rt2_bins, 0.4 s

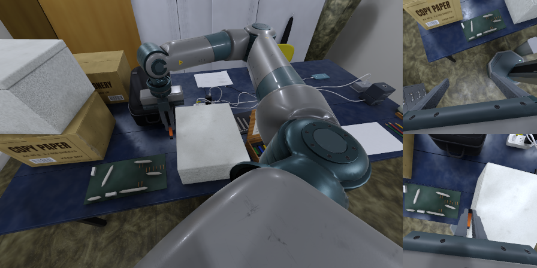R 470 -235 1008, 1 0 -100, -53 -85 0, 11. L 373 415 1113, 21 -22 -95, -71 -70 0, 128. Base. Head -45 52. Camera 108 -52 1450, 44 -44 -79, -70 -71 0

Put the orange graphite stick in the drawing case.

0 78 44 147 129 129 132 237 128 127 128 128 128 128 0 128 128 128 128 128
